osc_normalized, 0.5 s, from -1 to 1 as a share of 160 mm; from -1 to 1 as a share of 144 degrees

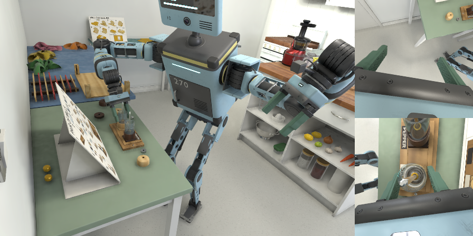R 431 -162 77, 8 48 -87, 99 -17 -1, 58. L 497 527 389, 33 -39 -86, -76 -65 0, 110. Base. Camera 1127 622 678, -73 -48 -49, -60 80 11

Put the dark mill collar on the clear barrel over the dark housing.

[-0.019, -0.485, 0.047, -0.001, 0.002, 0.003, -0.33, 0.000, 0.000, 0.000, 0.000, 0.000, 0.000, -1.00, 0.000, 0.000, 0.000]
